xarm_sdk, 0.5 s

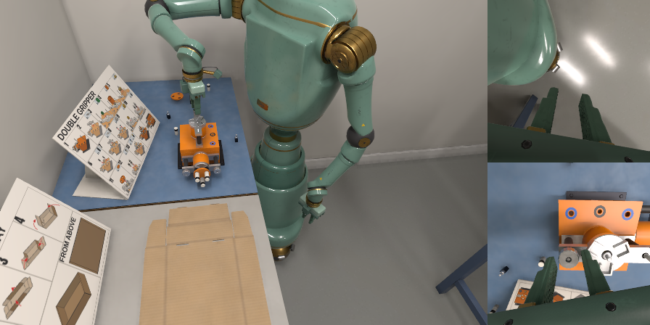R 359 -132 978, 1 0 -100, 29 96 1, 34. L 74 282 483, 0 0 -100, 2 100 0, 30. Base. Camera 833 674 1638, -47 -52 -71, -77 64 3
right.set_servo_cartesian([359.2, -131.9, 977.6, 179.7, 0.5, 162.9])
right.set_gripper_position(259)
left.set_servo_cartesian([73.5, 282.3, 482.8, 179.9, -0.1, 179.1])
left.set_gripper_position(228)
base.move(0.0, 0.0, 0.0)

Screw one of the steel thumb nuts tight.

right.set_servo_cartesian([359.5, -132.9, 976.7, 179.9, 0.3, 222.8])
left.set_servo_cartesian([73.6, 282.3, 482.8, 179.9, -0.1, 179.1])
base.move(0.1, 0.1, 0.0)
